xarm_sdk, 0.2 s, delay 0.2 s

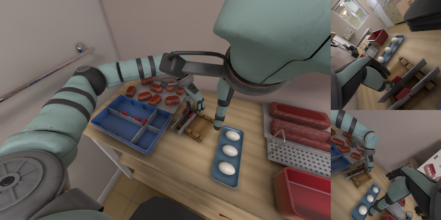R 342 22 302, 0 0 -100, 100 0 0, 81, tips 13 -10 103, 18 89 104, 3 90 105. L 504 112 88, -1 0 -100, 22 98 0, 16, tips 12 -25 105, 17 -54 106, 3 -53 105. Base. Head 26 41. Camera 137 38 492, 59 33 -74, 43 -90 -6
right.set_servo_cartesian([342.2, 22.5, 301.8, -179.8, 0.2, 90.1])
right.set_gripper_position(850)
right.move_thumb(12.6, -10.3, 103.3)
right.move_index(17.8, 89.0, 104.3)
right.move_middle(3.4, 89.6, 105.3)
left.set_servo_cartesian([503.8, 112.2, 88.0, -179.8, -0.3, 167.2])
left.set_gripper_position(171)
left.move_thumb(12.2, -24.6, 104.9)
left.move_index(17.3, -53.5, 105.7)
left.move_middle(3.2, -53.3, 105.3)
base.move(0.0, 0.0, 0.0)
head.move(25.9, 41.0)

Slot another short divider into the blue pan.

right.set_servo_cartesian([342.3, 22.4, 301.7, -179.9, 0.2, 90.1])
left.set_servo_cartesian([504.1, 112.3, 64.8, -179.8, -0.3, 166.7])
left.set_gripper_position(0)
left.move_thumb(12.7, -35.2, 105.0)
left.move_index(17.3, -43.6, 105.9)
left.move_middle(3.2, -45.9, 105.4)
